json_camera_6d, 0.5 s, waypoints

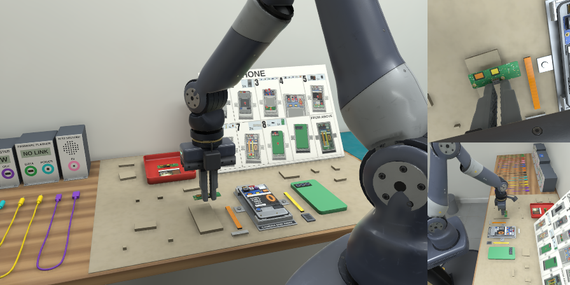R -11 115 786, 2 94 34, 96 -11 25, 8. Base. Camera 427, -3 -94 -34
{"arm": {"position": [-0.011, 0.115, 0.786], "rotation": [-0.275, -0.322, 0.906, 0.961, -0.114, 0.251], "gripper": 0.008}, "base": [0.000, 0.000, 0.000]}

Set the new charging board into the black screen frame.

{"arm": {"position": [0.105, 0.125, 0.753], "rotation": [-0.258, -0.323, 0.911, 0.966, -0.113, 0.234], "gripper": 0.006}, "base": [0.000, 0.000, 0.000]}
